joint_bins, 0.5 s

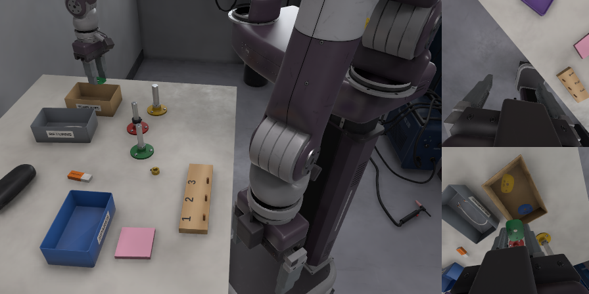R joints 44 60 10 79 1 32 15, 397 -512 933, -1 2 -100, -87 -50 0, 35. L joints 16 30 28 101 0 20 -17, 406 290 996, 0 0 -100, 0 -100 0, 94. Torso joints 848. Base. Camera 642 490 1465, -46 -62 -64, -82 56 4

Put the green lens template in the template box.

138 169 114 79 129 150 120 74 128 128 128 128 128 128 128 255 128 128 128 128
